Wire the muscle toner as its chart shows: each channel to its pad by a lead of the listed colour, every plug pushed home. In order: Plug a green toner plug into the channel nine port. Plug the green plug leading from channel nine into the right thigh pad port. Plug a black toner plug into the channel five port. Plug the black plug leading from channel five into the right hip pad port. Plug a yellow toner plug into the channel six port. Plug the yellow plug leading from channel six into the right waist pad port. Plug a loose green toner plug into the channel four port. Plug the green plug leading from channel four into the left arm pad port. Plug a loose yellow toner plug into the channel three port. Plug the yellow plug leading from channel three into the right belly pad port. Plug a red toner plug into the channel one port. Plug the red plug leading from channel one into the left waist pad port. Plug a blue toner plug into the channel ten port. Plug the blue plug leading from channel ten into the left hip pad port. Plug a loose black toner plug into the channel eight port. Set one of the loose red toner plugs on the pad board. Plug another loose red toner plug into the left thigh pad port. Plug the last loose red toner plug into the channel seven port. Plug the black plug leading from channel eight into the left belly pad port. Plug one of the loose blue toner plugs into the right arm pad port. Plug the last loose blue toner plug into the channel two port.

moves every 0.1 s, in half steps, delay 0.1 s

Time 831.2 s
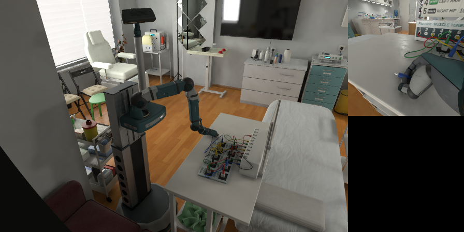C530 R573768635526577559592499461001t519534606i519556607m506543569e517643608

Rm500500497
hold
Rm500500497
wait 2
Rt499506497i501494497m500501498
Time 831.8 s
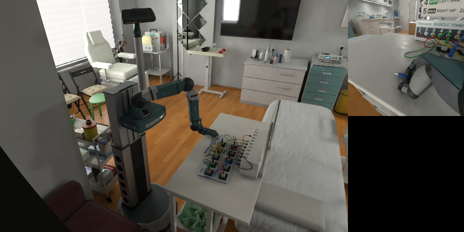C530 R573768635526577559592499461001t519534606i519556607m506543565e517643608

R499504502t500510495i502490495
R499490502t500512494i502489494m500501499
R499474502i501488494
R499460502t500511494i499489494
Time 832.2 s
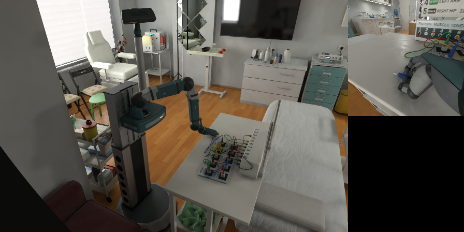C530 R573765635525577559592500461001t518534606i521556607m506544563e516641608

R497460501t501507497i499493497m500501499
R500474500t500505497i500495498
hold
hold
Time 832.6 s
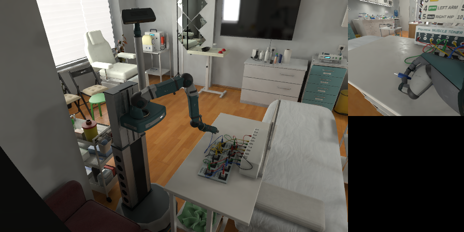C530 R572760635525577559592500461001t518534606i519556608m506545562e515635608

hold
R500470500
R500440500
R503414499503502502500t500506497i501494497
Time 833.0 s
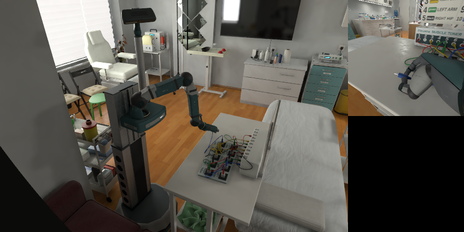C530 R573753635526577559592499461001t518534606i519556608m506545562e513630607

R509404496509508505500
R529404489521524515500
R545416482534538525500
R555430477541548529500
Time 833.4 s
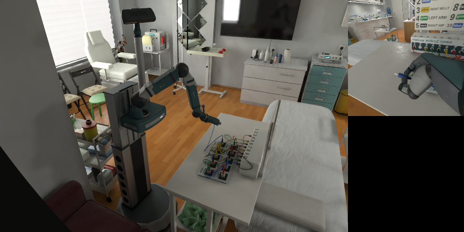C530 R578734633528570566583516447001t518534606i519556608m506545562e505613603

R559444474543552530500t501508496i502492496
R561450471543556530500t501509495i502491495
R562452469543558530500t501510494i502490494
R561452466541558529500t501512494i501489494
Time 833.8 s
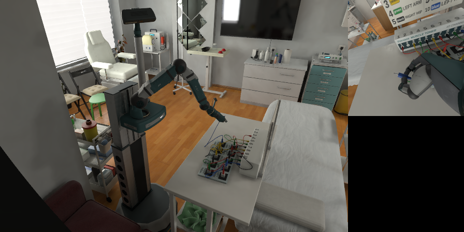C530 R591722628543555572550551430001t519534606i520556608m506545562e503608599

R560450465538558527500t501513493i501488493
R552454466534554525500
R546460469529548522500i499488492
R537470475520538517500
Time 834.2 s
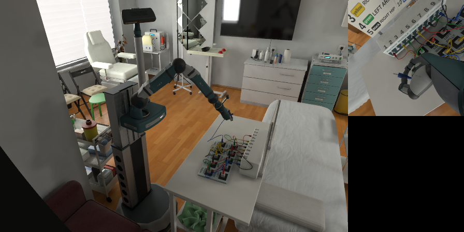C530 R603712621562547563511575434001t518534607i521555608m506545562e502607596

R527478481515528511500
R513490489509514505500
R505496496502504501500t502511494i501490494
Rt502507497i501494497
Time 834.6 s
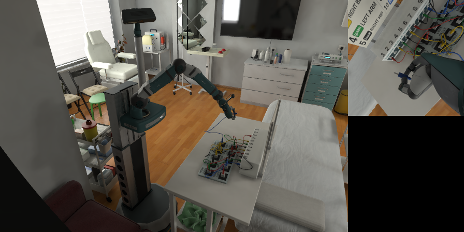C530 R607709619567546558499579439001t518534606i519555607m506545562e503607596

Rt501505497i501495497
hold
R498502499
R498508499e500506500
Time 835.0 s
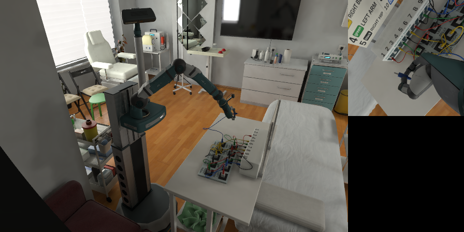C530 R607709619567546558499579439001t519534606i519556607m506545562e503607596

R500520500e500520500
R500536500e500536500
R500548500e502546501
R500554500e504550500
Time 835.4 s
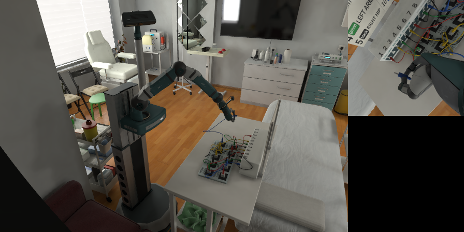C530 R607716619567546558499579439001t519534606i519556607m506545562e503614596

R500550500e503546502
R500540500e500540500
R500536500e498538499
R498536499e498538499
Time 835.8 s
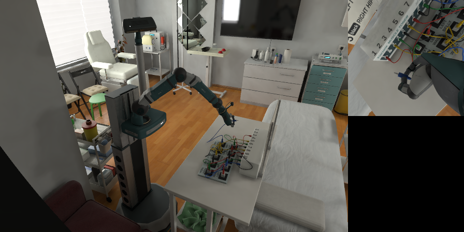C530 R607726619567546558499579439001t519534606i519556607m506545562e504624596

R500540500e500540500
R500538500e500540500
R500528500e494534499
hold
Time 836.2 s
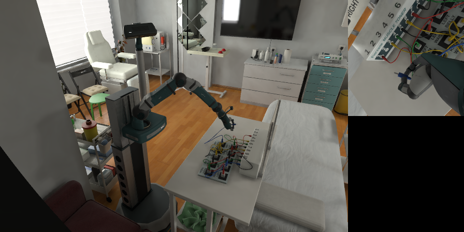C530 R607734619567546558499579439001t519534606i519556607m506545562e503632596

hold
hold
hold
hold
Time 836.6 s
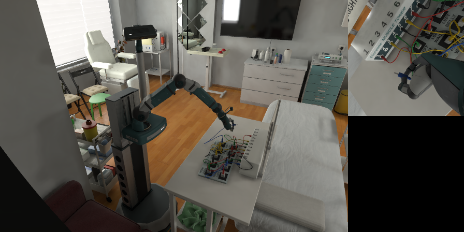C530 R607734619567546558499579439001t519534606i519556607m506545562e503632596

R519490490504510505500
R544482477509520508500
R578488457514534513500
R599502444516542516500t500507497i501493497
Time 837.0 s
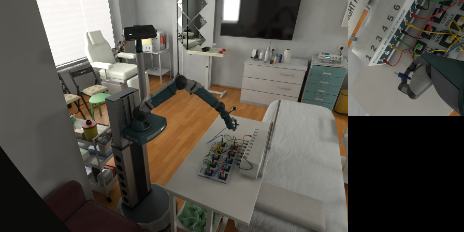C530 R617731614572547551486582445001t519534606i519556607m506545562e507637594

R584540452513536514500t501508496i502492496m500500501
R552576466509524508500t501509496i502491495
R529584482503512502500t501511495i502490494
R516578488t501512494i502489493
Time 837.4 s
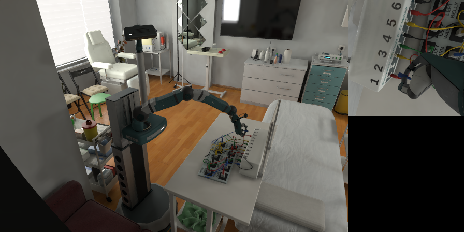C530 R630744606577549540470584455001t519534606i520556608m506545563e517657592

R510564490i502488492
R508548493501502498500t500512494i503489494
R505528496t500514493i503488493
hold
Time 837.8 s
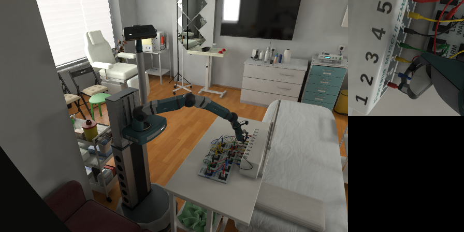C530 R632754604578549539470584455001t519534606i519555608m506545563e519666592

R500504500
hold
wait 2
R502502504
R504502505
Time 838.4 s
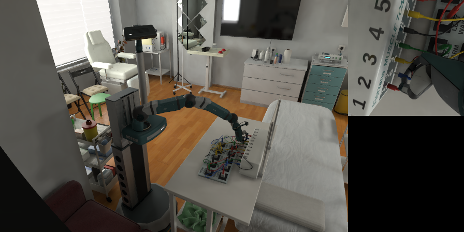C530 R632755604578549539470584455001t518534607i519555608m506545563e520666592

R505502503
R504500500
hold
R504500500
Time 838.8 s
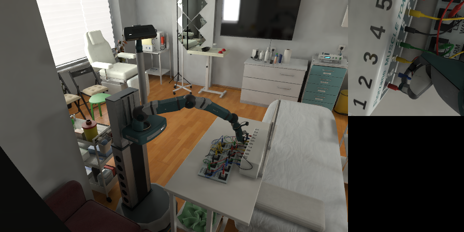C530 R633755604578549539470584455001t518534607i519555608m506545563e520667592

hold
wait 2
R500500500
R500500500500500500500
R503500499
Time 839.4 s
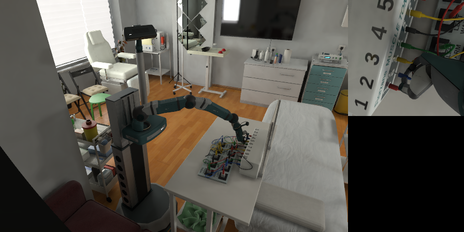C530 R633755604578549539470584455001t518534607i519555608m506545563e520668592

R505500499
R506500497
R505500499
R507500500
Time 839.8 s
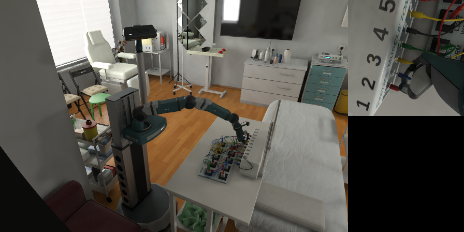C530 R634755603578549539469584455001t518534607i519555608m506545563e520669591

R508500498
R508500498
R508500498
hold
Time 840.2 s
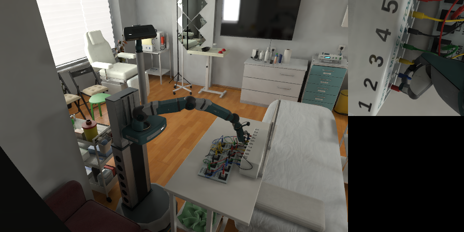C530 R635755603578549539469584455001t518535606i519555608m506545563e520671591

R507500500500500500500
hold
hold
R510500499
